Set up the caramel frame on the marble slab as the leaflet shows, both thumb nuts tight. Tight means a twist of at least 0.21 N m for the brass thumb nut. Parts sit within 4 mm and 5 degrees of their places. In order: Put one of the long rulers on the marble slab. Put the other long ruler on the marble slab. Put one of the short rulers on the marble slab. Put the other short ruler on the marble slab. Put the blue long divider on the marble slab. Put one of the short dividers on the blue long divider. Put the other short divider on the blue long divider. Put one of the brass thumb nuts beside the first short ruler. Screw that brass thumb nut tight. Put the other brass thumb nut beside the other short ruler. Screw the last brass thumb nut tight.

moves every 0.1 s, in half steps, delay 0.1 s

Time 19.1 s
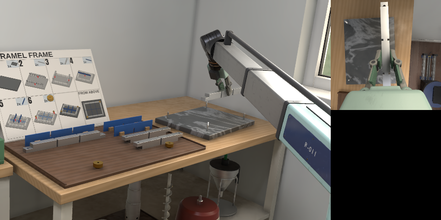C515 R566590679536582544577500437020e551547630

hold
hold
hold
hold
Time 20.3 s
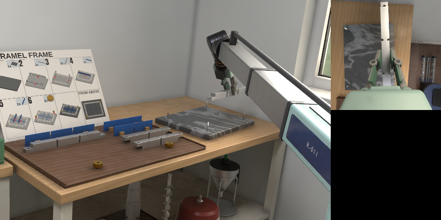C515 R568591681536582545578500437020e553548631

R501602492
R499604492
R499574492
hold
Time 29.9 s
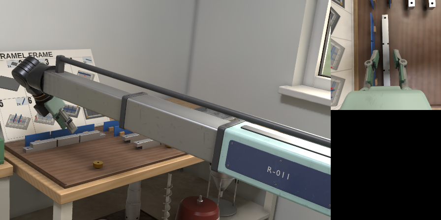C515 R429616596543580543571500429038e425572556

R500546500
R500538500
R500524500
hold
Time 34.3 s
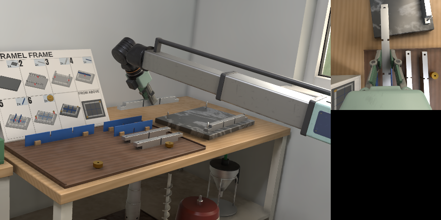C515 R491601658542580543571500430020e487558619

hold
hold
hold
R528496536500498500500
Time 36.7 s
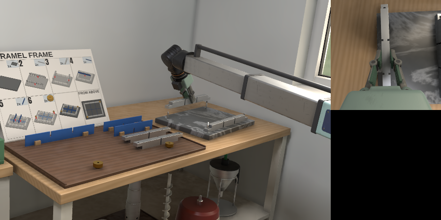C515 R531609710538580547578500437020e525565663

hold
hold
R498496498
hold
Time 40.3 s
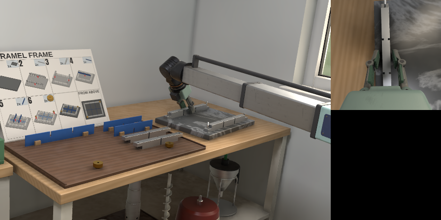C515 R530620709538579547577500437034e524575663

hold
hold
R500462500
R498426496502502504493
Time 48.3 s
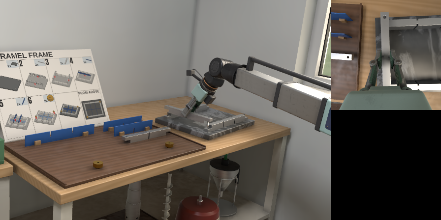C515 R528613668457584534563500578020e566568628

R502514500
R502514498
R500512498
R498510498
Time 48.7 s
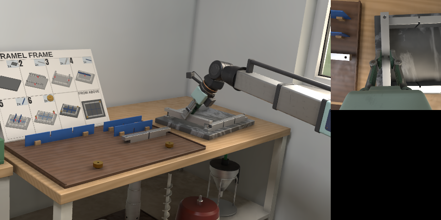C515 R528616668457584534563500578020e566569628

R498508498
R498510498
R500512498
R500514498
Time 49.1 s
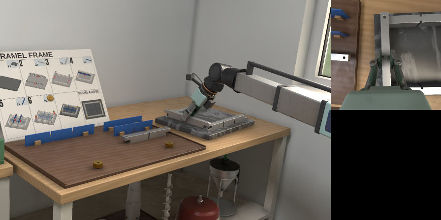C515 R528618668458584535563500577020e566571627

R500512498
R500514498
R500510500
hold
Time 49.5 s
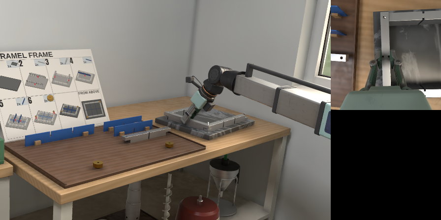C515 R528620668458584535563500577020e566573627

hold
hold
R500502500500500500514
hold
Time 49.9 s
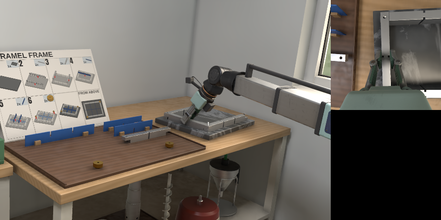C515 R528620668458584534563500578020e566573628

hold
R500502500
hold
hold
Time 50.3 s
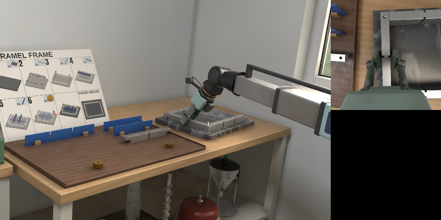C515 R528620668458584534563500578034e566574628

hold
hold
R500466500
R497434496500496498504
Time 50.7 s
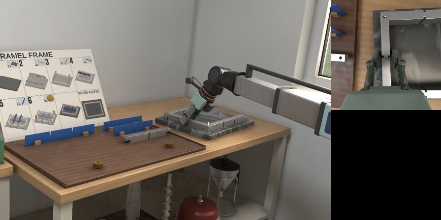C515 R528620668458584534563500578034e566574628

R484412482499482494500
R466414464497462488500
R443438439494436483500
R425462418492416481500
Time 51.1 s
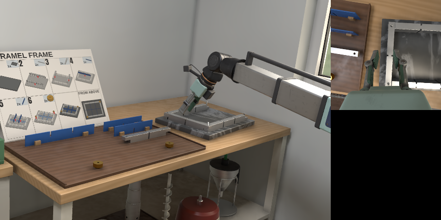C515 R524606663457587526548498587038e562560628

R415480405492402485500
R409492400491394491500
R409498398490392501500
R407502398489392509500
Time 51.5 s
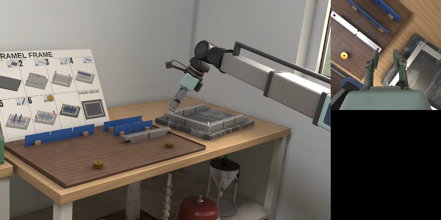C515 R509603647457590497493500600038e549556629

R409510398488394517500
R413518403489398523500
R429538421491418523500
R450550446492444519500
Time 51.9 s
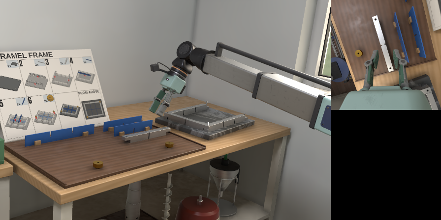C515 R497605632458586470444502583038e538558631

R473544471495470511500
R489526489497486506500
R497508496
hold
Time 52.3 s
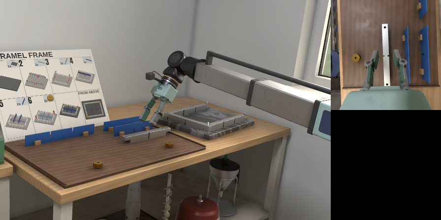C515 R492611627459582460429500571038e532566632

hold
hold
hold
hold
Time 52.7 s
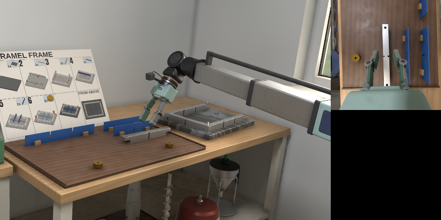C515 R492612627459582460429500571038e532567632

hold
hold
R500518500
R500536500
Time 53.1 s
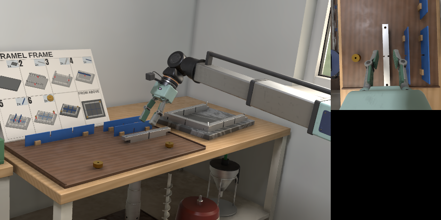C515 R492612627459582460429500571038e532567632

R500550500
R500552502
R500546502
R500538500
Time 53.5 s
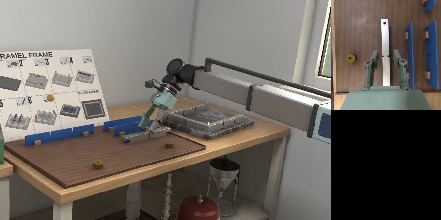C515 R492620627459582459429500571038e532574632

R500524500
hold
hold
R500500500500500500462
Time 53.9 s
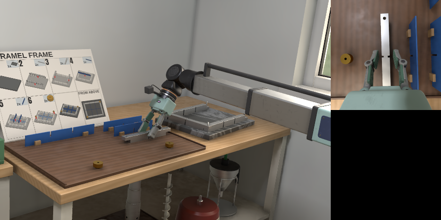C515 R492623627459582459429500571038e532577632

hold
hold
hold
hold
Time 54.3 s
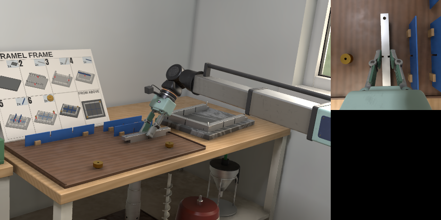C515 R492623627459582459429500571020e532577632

hold
hold
hold
R500466500
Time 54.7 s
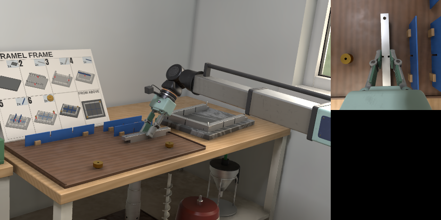C515 R492623627459582459429500571020e532577632

R502430502500502500500
R511402511500506500500
R523398525500512500500
R548418556500524500500
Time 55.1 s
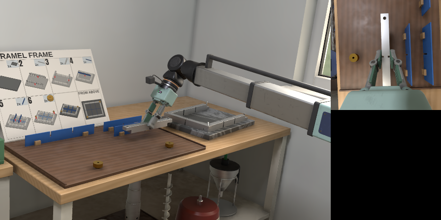C515 R492612628459582460431500572020e532569632

R571438583498538500500
R590460605498548500500
R597474614500552502500
R601482617500554500500
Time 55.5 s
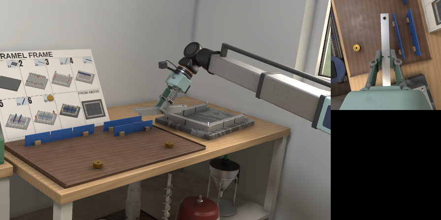C515 R506602644450582471451501587020e549558641

R601484617502554500500
R601488619500554500500
R601490619500554500500
R601494619500554500500
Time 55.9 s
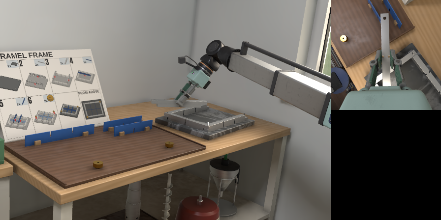C515 R520600661444582486476500597020e563557647

R603498619500554500500
R603500617502554500500
R603504617502554500500
R603508617502554498500
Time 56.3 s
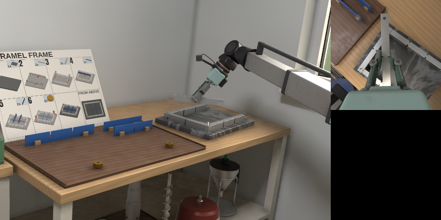C515 R537600681442582504507500600020e579557656

R603510619500554500500
R603512619500554500500
R603512617500554500500
R601518615500552498500
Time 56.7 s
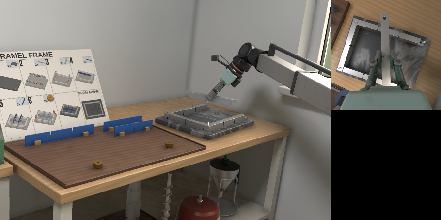C515 R554602701446582521537501593020e592558665

R596524608500550498500
R574542585502538500500
R550556556502526500500
R525548527
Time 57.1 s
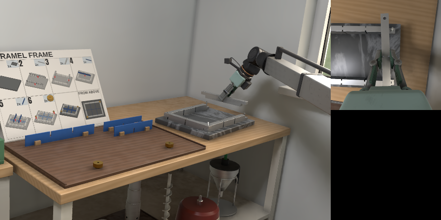C515 R569607718454582534560501580020e602561674

R509528509
R504508502500502500500
hold
R500500500
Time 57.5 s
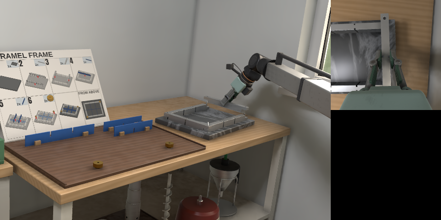C515 R571612721455582536563500578020e604567676

hold
hold
hold
hold
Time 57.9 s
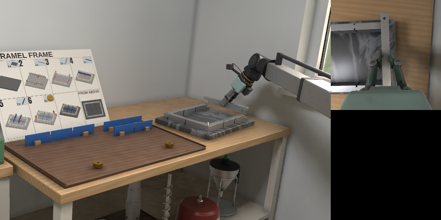C515 R571612721455582536563500578020e604567676

hold
R500500498
R498504498
R498506498
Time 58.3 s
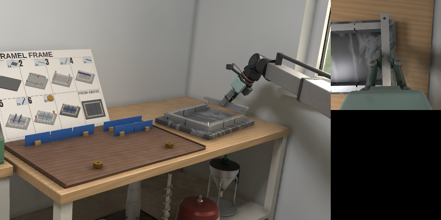C515 R571612720455582536563500578020e604567676

R498506498
R500506498
R500508498
R502510500
